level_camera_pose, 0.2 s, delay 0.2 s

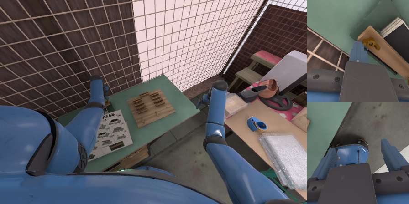R 369 677 439, 0 100 0, 97 0 -24, 94. L -404 769 604, -3 100 6, -45 4 -89, 0. Base. Camera 879, 0 81 59, 100 0 0
R592669360500600500597500476094 L399692401497600506455504411000 B500500500

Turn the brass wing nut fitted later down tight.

L405693391497600506485506401000
